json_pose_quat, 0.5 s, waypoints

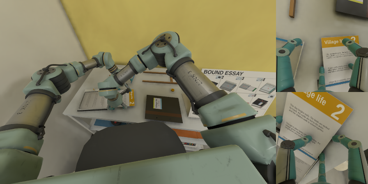R 438 74 801, 23 -4 -97, -97 6 -23, 64, tips 0 -40 147, 35 20 147, -35 20 147. L 577 8 827, -19 -45 -88, -89 -31 35, 120, tips 0 68 146, 59 -34 147, -59 -35 147. Base. Head -8 51. Camera 102 -10 1338, 62 -9 -78, -14 -99 0
{"right": {"position": [0.438, 0.074, 0.801], "rotation": [0.068, -0.680, 0.724, -0.094], "gripper": 0.064, "thumb": [0.000, -0.040, 0.147], "index": [0.035, 0.020, 0.147], "middle": [-0.035, 0.020, 0.147]}, "left": {"position": [0.577, 0.008, 0.827], "rotation": [0.245, 0.808, -0.534, 0.046], "gripper": 0.120, "thumb": [0.000, 0.068, 0.146], "index": [0.059, -0.034, 0.147], "middle": [-0.059, -0.035, 0.147]}, "base": [0.000, 0.000, 0.000], "head": [-0.141, 0.889]}

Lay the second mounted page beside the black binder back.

{"right": {"position": [0.427, 0.075, 0.802], "middle": [-0.035, 0.019, 0.147]}, "left": {"position": [0.588, 0.007, 0.826], "rotation": [0.246, 0.808, -0.533, 0.046], "index": [0.059, -0.034, 0.146], "middle": [-0.060, -0.034, 0.147]}}
